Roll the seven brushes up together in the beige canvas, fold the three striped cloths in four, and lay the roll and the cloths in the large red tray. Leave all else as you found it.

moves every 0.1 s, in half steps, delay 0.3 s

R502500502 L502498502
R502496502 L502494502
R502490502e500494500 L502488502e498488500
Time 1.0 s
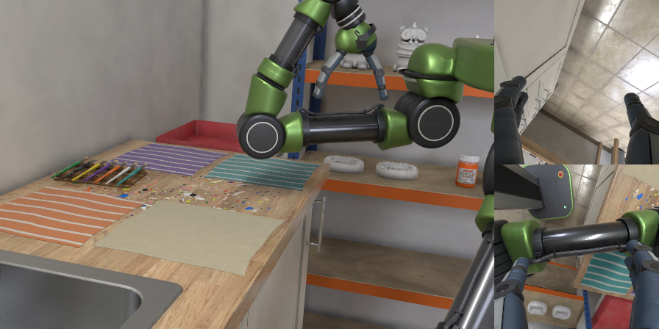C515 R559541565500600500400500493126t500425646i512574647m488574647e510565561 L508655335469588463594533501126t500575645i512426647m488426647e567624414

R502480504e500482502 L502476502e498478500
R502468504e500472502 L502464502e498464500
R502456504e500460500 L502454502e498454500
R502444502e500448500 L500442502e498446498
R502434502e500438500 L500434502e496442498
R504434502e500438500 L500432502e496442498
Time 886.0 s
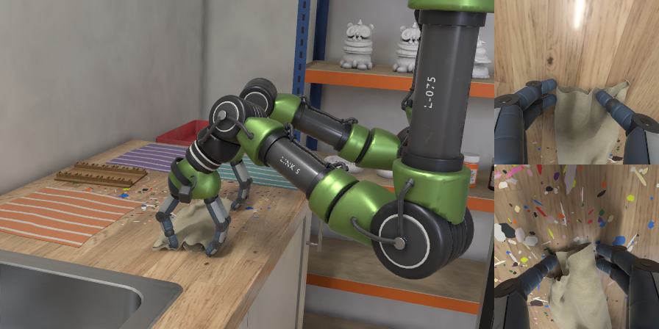C515 R490599542500600499595500469049t500467646i512532647m488532646e590565528 L480599482499600500402499521049t500533646i512467646m488467647e558565421

hold
hold
Rt500503500i500497500m500497500 Lt500497500i500503500
Lm500502500
Rt500503500i500498500m500498500 Lt500498500i500502500m500502500
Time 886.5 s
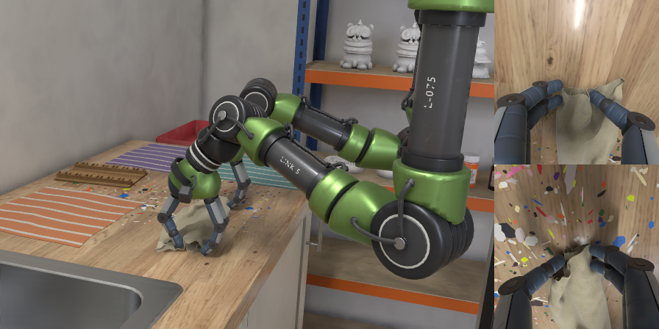C515 R490599542500600499595500469031t500476644i512524646m488524646e590565528 L480599482499600500402499521032t500524644i512475646m488475646e558565420

Ri500498500m500497500 Lt500498500i500502500m500503500
Rt500502500i500498500 Lt500498500i500502500
Lt500498500i500502500m500502500
Rt500500501 Li500502500m500502500
Rt500499501 Lm500501500
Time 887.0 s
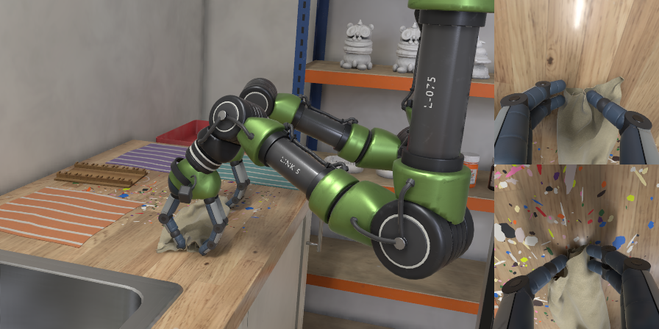C515 R490599542500600499595500469024t500480644i512521646m488521646e590565528 L480599482499600500402499521026t500521644i512478646m488478646e558565421

Rm500500501 Lt500501501i500500501
Lm500499501
hold
hold
hold
hold
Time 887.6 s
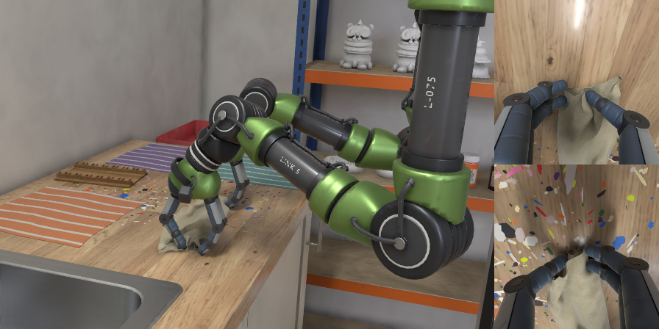C515 R490599542500600499595500469023t500480645i512519646m488520646e590565528 L480599482499600500402499521023t500520645i512479646m488480646e558565421

hold
hold
hold
Rt500502500i500498500m500498500 Lt500497499i500502499m500503499
Rt500504499i500497500m500497499 Lt500496499i500503499m500504499
Rt500504499m500497499 Lt500496499i500504499m500504499
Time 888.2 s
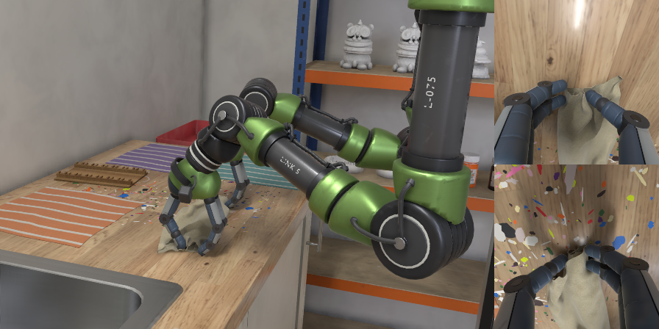C515 R490599542500600499595500469023t500480645i512519646m488520647e590565528 L480599482499600500402499521024t500520645i512479646m488479647e558565421

Rt500504499i500497499m500497499
Rm500497499 Lt500498500m500503500
Rt500502500i500498500 Lt500498500i500502500
Rt500502500i500498500 Lt500498500
Rm500498500 Lt500498500i500502500m500502500
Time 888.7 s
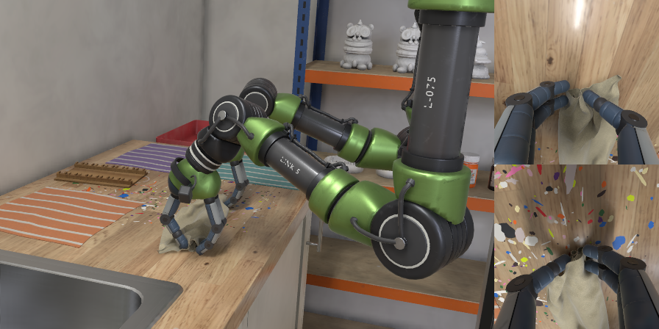C515 R490599542500600499595500469015t500484644i512516646m488517646e590565528 L480599482499600500402499521017t500516644i512483645m488482646e558565421

Ri500498500 Lt500498500i500502500
Rt500502500m500498500 Lt500498500i500502500m500502500
Ri500498500m500498500 Lt500498500i500502500m500502500
Li500502500m500503500
Rt500502500i500498500m500498500 Lt500498500i500502500
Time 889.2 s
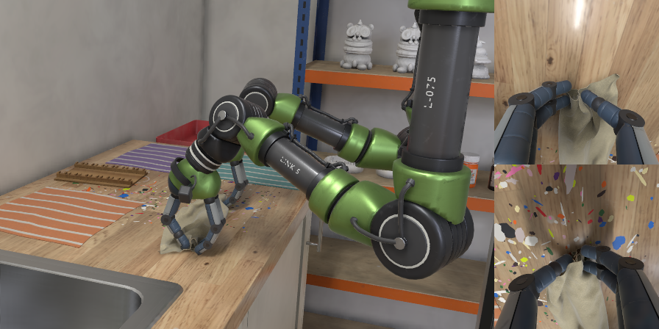C515 R490599542500600499595500469011t500486644i512514645m488514645e590565528 L480599482499600500402499521012t500514644i512485645m488485646e558565421

Rm500498500 Lt500498499i500502500m500503499
Ri500498500m500498500 Lt500498499i500502500
Rt500502500m500498500 Lt500498500m500503499
Ri500498500m500498500
Rm500498500
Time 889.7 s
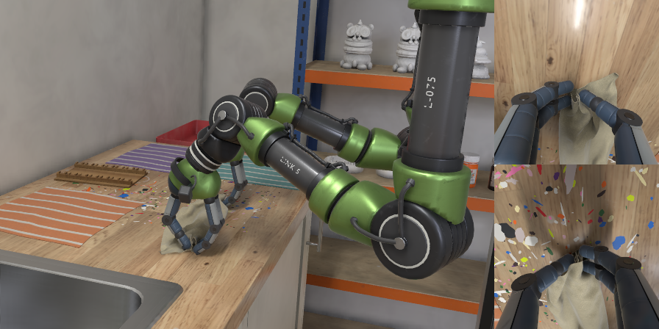C515 R490599542500600499595500469006t500489644i512512645m488512645e590565528 L480599482499600500402499521006t500511644i512488645m488487646e558565421

Rt500502500i500498500m500497500 Lt500498500i500501500
Rt500502499 Li500502500m500502500
Ri500498499
Rt500502499m500497499 Lt500498499m500503499
Lm500503499
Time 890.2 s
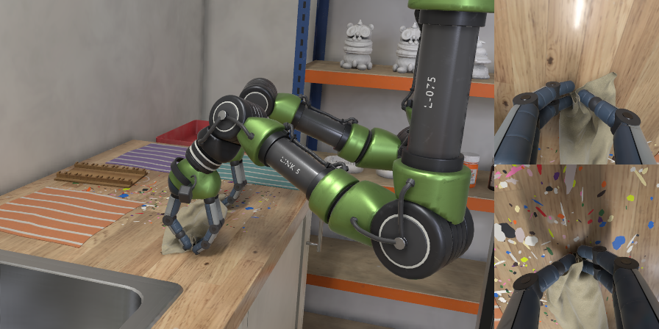C515 R490599542500600499595500469002t500491644i512510646m488510646e590565528 L480599482499600500402499521004t500510644i512489645m488488646e558565421

Lt500498499
Ri500499500 Li500501500
hold
Lt500499500
hold
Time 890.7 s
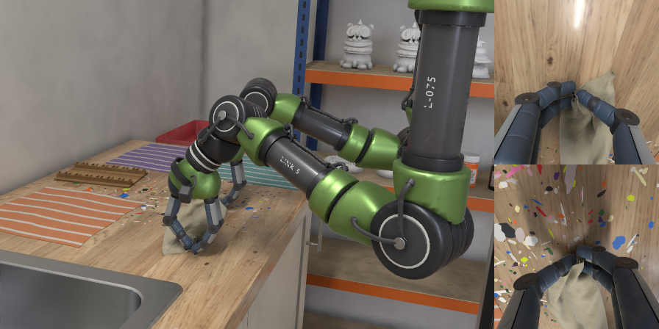C515 R490599542500600499595500469000t500491644i512509645m488509646e590565528 L480599482499600500402499521001t500508643i512491645m488490645e558565421

Lm500502500
hold
Lt500499500i500501500
hold
Rt500504499i500496499m500496499 Lt500496499i500503499m500504499
Rt500508496i500493497m500493497 Lt500491496i500506497m500508497
Rt500509496 Li500506497
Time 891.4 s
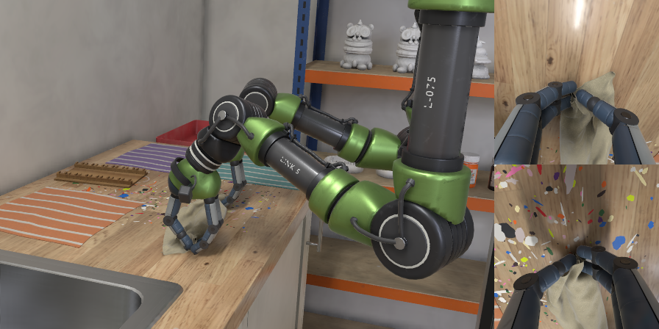C515 R490599542500600499595500469000t500491644i512509645m488509646e590565528 L480599482499600500402499521000t500508644i512492645m488491646e558565421

Rm500493497 Li500505498m500508497
Ri500494498 Lt500493497
hold
hold
hold
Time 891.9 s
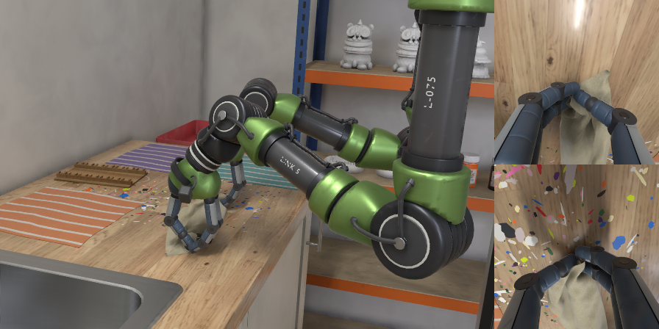C515 R490599542500600499595500469000t500493643i512507645m488508645e590565528 L480599482499600500402499521000t500505643i512496644m488491646e558565421

hold
R502496498 L502496500
R502492498 L502492500
R502488498 L502488500
R502484498 L502484500m500509497
R502482498 L502482500
R502480498 L502480500i500504499
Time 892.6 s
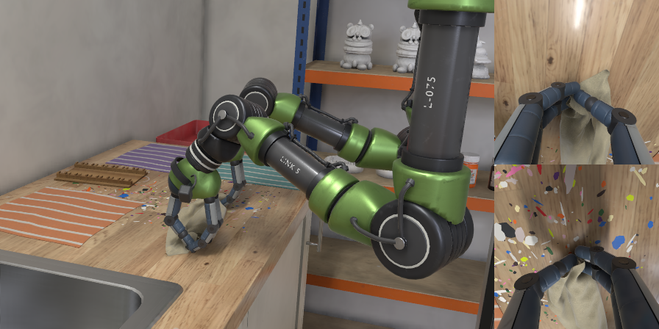C515 R490599542500600499595500469000t500493643i512507645m488508645e590565528 L480598482499600500402499521000t500504643i512496644m488491646e558565421

R502480498 L502480502
R502480498 L502482502t500493497
R502482498 L502484500
R502486498 L502486500m500509496
Li500504498
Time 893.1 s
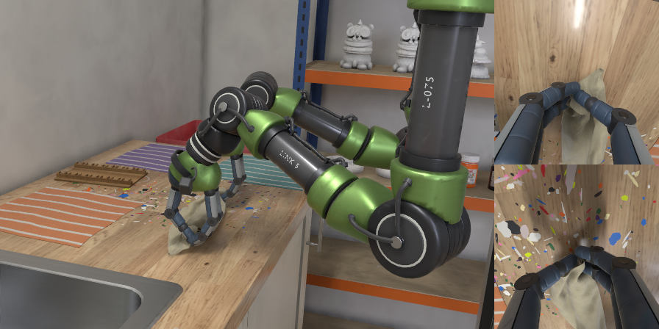C515 R490595541500600500595500469000t500493643i512507645m488508645e589565528 L480595482499600501402499521000t500505643i512496644m488492646e557565421

Lt500492496
hold
hold
R502498500
hold
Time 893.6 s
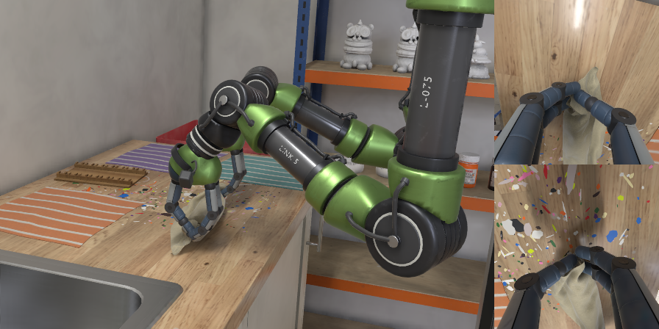C515 R490593541500600500595500469000t500493643i512507645m488508645e588565528 L480593483499600500402499521000t500505643i512496644m488492646e557565422

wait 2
R504496498 L502496498
R508492497 L502494498500502500500
R510490497500502500500 L504490498
R514488497500504500500 L504488500500504500500
R516486495500506500500 L504484500500506500500
R518484495500508500500 L504482500500506500500
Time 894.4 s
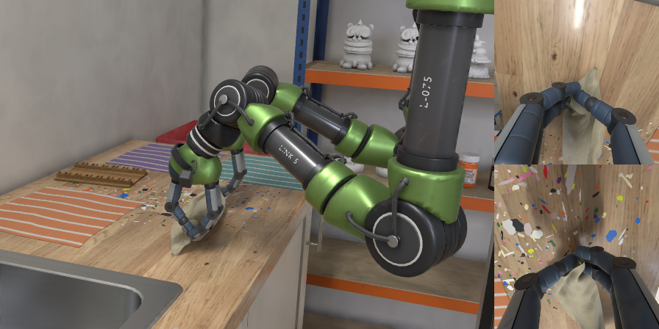C515 R491592541500600499595500469000t500493643i512507645m488508645e588565528 L480592482499600500402499521000t500505643i512497644m488492646e557565422

R518482495 L504482498500506500500
R518480495500508500500 L504482498500506500500
R518480495 L504482498500508500500
R518480493502508500500 L506480498500508500500
R520482493 L506482498500506500500
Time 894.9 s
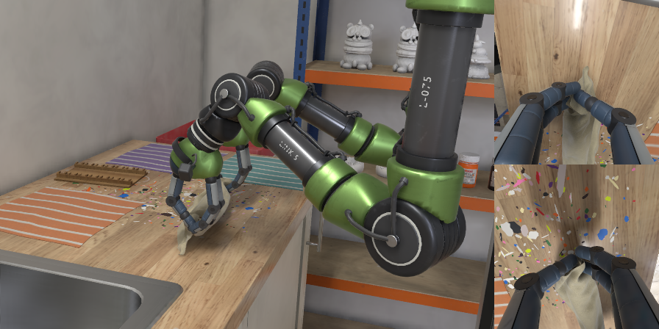C515 R493590541500600499594500466000t500493643i512507645m488508645e590565528 L481590482499600500403499524000t500505643i512497644m488492646e556565422

R518482493500506500500 L506482498500506500500
R516484495500506500500 L504484498500506500500
R514488497 L502486500
R512490497500504500500 L502490500500504498500
R510492497 L504492500
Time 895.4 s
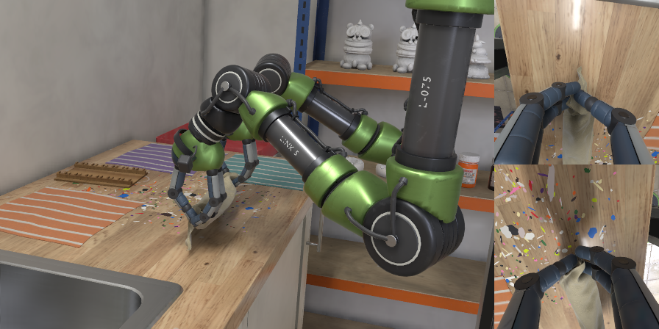C515 R497586539500600500592500461000t500493643i512507645m488508645e592565528 L481586482499600500404499529000t500505643i512497644m488492646e556565423

R506494498500502500500 L504494498
hold
hold
hold
hold
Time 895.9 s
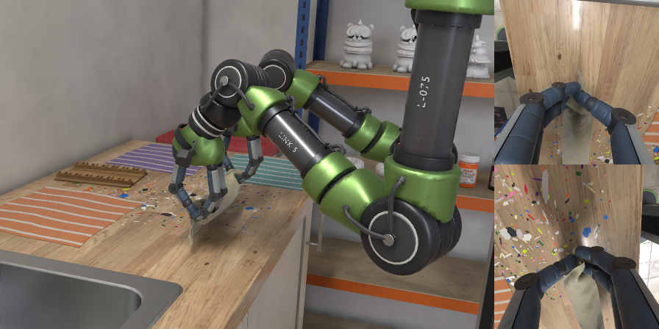C515 R499584539500600500591500459000t500493643i512507645m488508645e593565528 L482584482500600500405500532000t500505643i512497644m488492646e556565423

hold
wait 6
R500502500 L500502500
R498504500 L496504502
R496508502 L494508502
R492510503 L492510503
